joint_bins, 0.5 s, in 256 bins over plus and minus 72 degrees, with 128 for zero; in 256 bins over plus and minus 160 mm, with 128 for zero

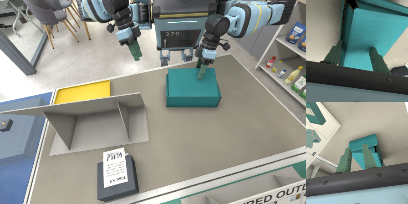R joints 149 49 -91 97 -69 87 -29, 541 -221 215, 20 26 -94, -97 20 -15, 26. L joints 140 28 -95 101 -83 75 -17, 541 58 112, 23 -20 -95, 97 2 23, 61. Torso joints 325. Base. Camera 1088 -102 587, -61 -8 -78, -5 100 -7

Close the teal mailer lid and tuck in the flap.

128 128 128 128 128 128 128 60 121 124 130 115 144 137 118 135 128 128 128 128
